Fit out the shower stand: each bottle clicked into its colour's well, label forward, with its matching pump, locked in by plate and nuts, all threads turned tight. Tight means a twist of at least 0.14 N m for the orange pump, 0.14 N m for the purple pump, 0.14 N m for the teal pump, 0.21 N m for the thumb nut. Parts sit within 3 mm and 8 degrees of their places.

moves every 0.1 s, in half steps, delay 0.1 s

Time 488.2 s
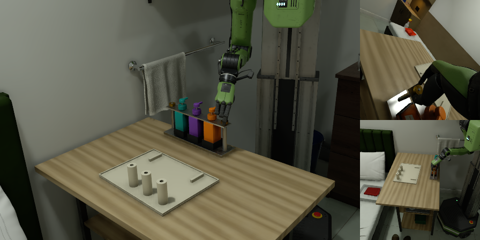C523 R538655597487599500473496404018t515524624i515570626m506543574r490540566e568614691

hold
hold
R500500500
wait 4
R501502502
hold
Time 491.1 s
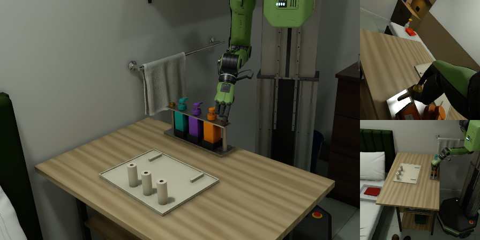C523 R537655597487599500474496404010t517529624i516564626m507544566r490541559e568614691

Ri505469486
R500502500
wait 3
R499502498499504498500
R497502499499508496500
R496502501498510494500
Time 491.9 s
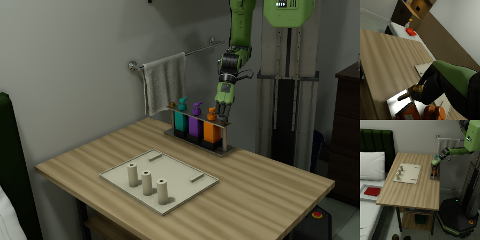C523 R537655597487599500473496404010t517528624i516564625m507544566r490541558e568614691

R494502502499510496500
hold
R496502501499504498500
hold
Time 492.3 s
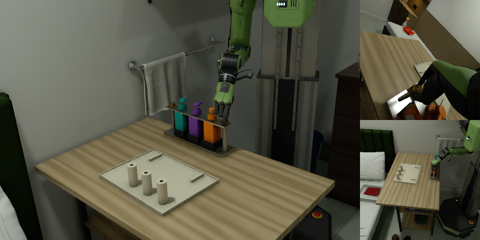C523 R537655597489599500470496405010t517528624i516564626m507543566r490541558e567614691

hold
R494502502499506498500
R491502504498510494500
R491502504498512494500
R491502504498512494500
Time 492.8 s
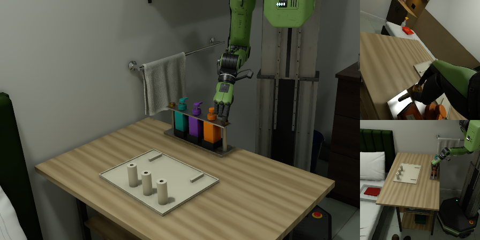C523 R537655597491600499467496406010t517528624i516564626m507543566r490541558e566614691

hold
hold
hold
hold
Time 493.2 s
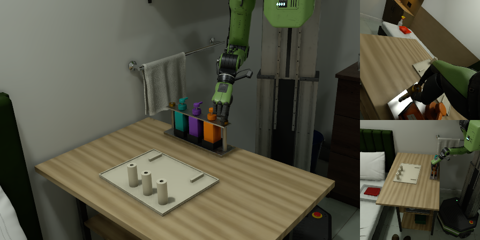C523 R536655597493600499463496407010t519528624i515563625m507543566r490541558e565614692

R500502500
R502502499
Rt501507498i502489496
R501502497499502498500t494485499i499507499
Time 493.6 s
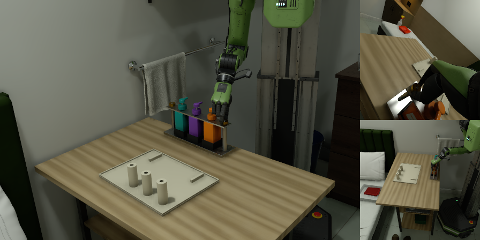C523 R536655597493600499463496407009t521529624i515562625m507543566r490541558e565613692

Rt493482498
R500502500i499507499
Rt498491499i499510500
Rt502503501i503506501
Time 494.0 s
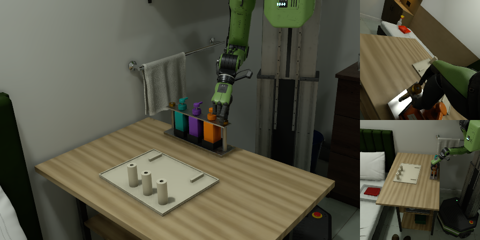C523 R536656597494600499462496408027t515514623i515569624m507543566r490541558e565613692

Rt503508502i505503501
Ri505499501
Rt501506501
R500500500500500500500i502499500
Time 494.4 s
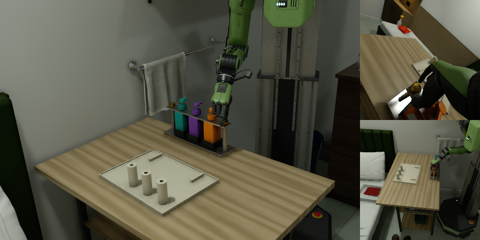C523 R536656597494600498462496408026t517518624i519575625m507543566r490541558e564613692

hold
hold
Rt499502500
R500496500
R500480500t498502499
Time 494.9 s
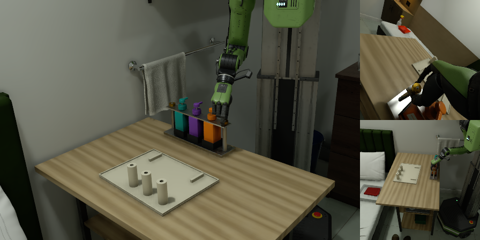C523 R536656597494600498462496408023t518520625i521573625m507543566r490541558e564613692

R500460500
R501440502507500501500t500499500
R505434502516496502500
R512448504531486503500
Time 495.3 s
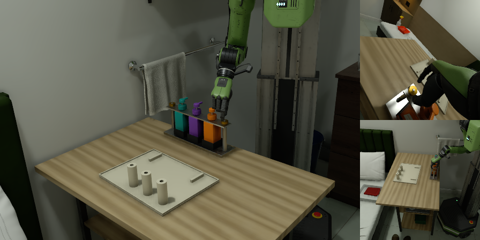C523 R536648598493600500462498408021t516522624i521573625m507543566r490541558e563614691

R520470507545474499500
R530480510549460498500
R534480510543454496500
R533476513530458494500
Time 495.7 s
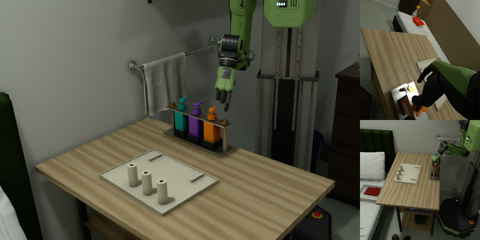C523 R540640600491596525478522405023t516521624i521573625m507543566r490541558e565620674

R525474514516468496500
R514482509506482498500
R505494502502494499500
R500500500
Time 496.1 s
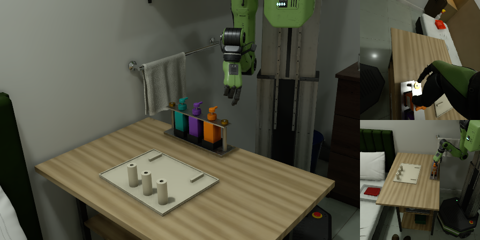C523 R545635603486592535501536407023t516521624i521573625m507543566r490541558e568621664

hold
hold
hold
hold
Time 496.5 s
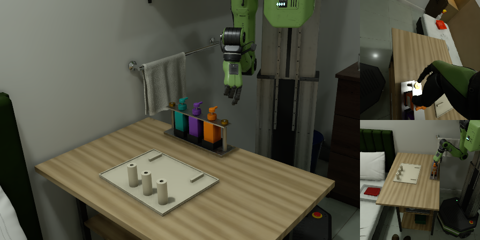C523 R544635603486592536501536407023t516521624i521573625m507543566r490541558e568621664

hold
hold
hold
hold
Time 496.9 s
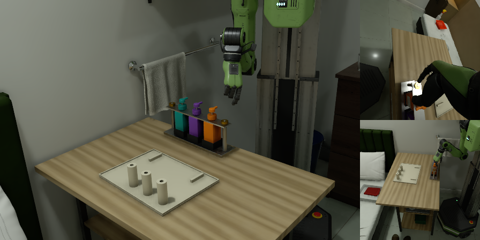C523 R545635603486592536501536407023t516521624i521573625m507543566r490541558e568621664

hold
hold
hold
hold
